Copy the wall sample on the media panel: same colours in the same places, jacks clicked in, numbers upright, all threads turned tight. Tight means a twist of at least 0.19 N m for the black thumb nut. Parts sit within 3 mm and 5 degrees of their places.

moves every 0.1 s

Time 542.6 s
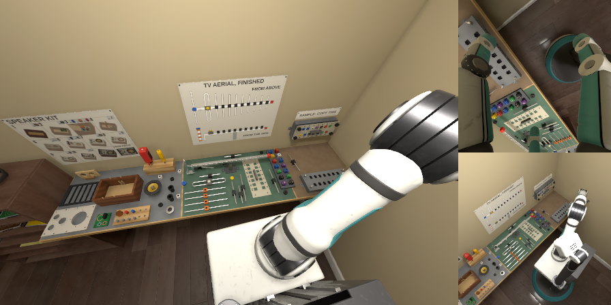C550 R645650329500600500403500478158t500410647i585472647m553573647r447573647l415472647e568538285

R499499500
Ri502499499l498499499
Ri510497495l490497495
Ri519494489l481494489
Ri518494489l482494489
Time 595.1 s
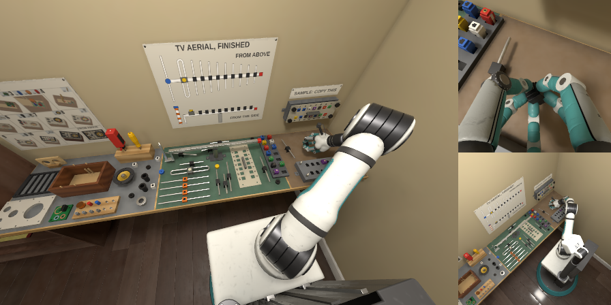C550 R618672409461571558576560477024t500481644i517494644m514515645r487515645l483494644e587563316

R504501507494521539500
R504505508496514529500
R505510511498508517500
R506516515
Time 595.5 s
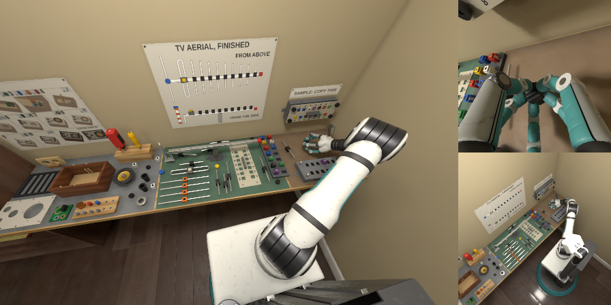C550 R620674413447555565535584458024t500481644i517494644m514515645r487515645l483494644e595575319

R505518514500501501500
R503515508
R501510503
R500508500
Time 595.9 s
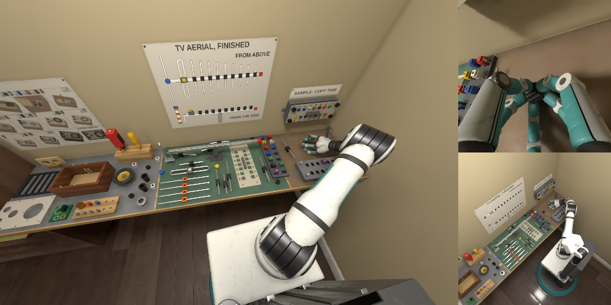C550 R622681417447554565534584458024t500481644i517494644m514515645r487515645l483494644e597583322

R499505499t500506497l505497499
R499502499
hold
hold
Rt500504498i497498499m493496497r507497497l503499499
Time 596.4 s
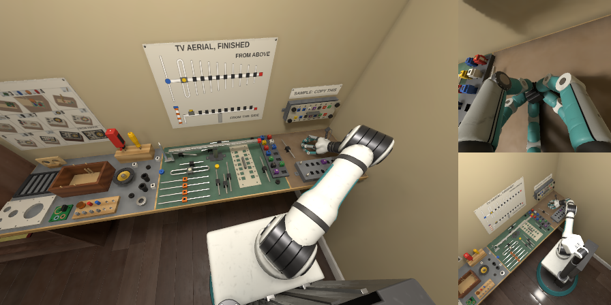C550 R622683418447554565534584458024t500481644i517494644m513515645r487515645l483493645e598584323

Rt500501499i499500499m497499499r503499499l501500499
Rt500499500i501500500m500501500r500501500l499500500
Rm500501500r500501500
Ri501500500m500502500r500502500l499500500
Rt500499500i501499500m500502500r500502500
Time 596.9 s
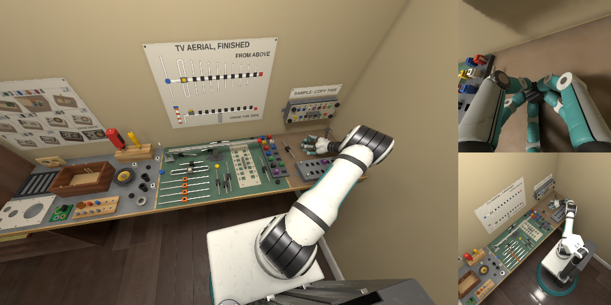C550 R622683418447554565534584458027t500479645i519494644m515515645r485516645l481493645e598584323

Rt500497500i503499500m501504500r499504500l496499500
Rt500493501i506498501m503508501r497508501l493498501
Rt500492501i507498501m503510501r497510501l492498501
Ri507498502m503511502r496511503
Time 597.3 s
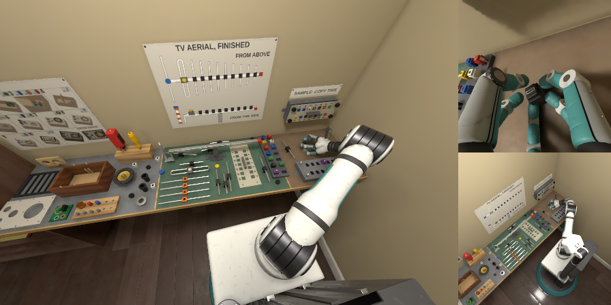C550 R622683418447554565534584458034t500473645i523492645m516518645r485518644l476492645e598584323

Rt500497501m504511502r496512503l496499501
Rm504511503r496512503
Rm504512503r495512503
Rm504512503r495512503
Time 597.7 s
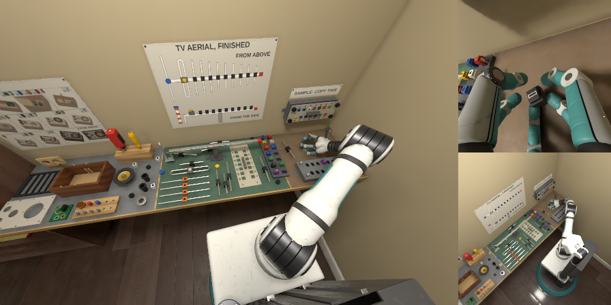C550 R622682418447554565534584458040t500470646i528491646m516522645r484522645l472491646e598584323

Ri501500500r495512503
Rm505512503r495513503
hold
Rm505512503r495513503
R501504496m505512503
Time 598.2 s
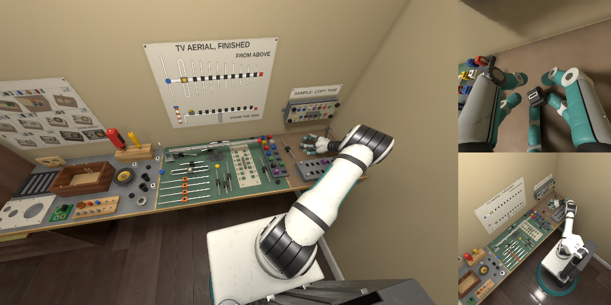C550 R622682418447554565535584458042t500470646i528491646m516523646r483523646l472491646e598584323

R505503492r494513503
R508501488m505512503r494513503
R510496486r495513503
R510490486r497512503
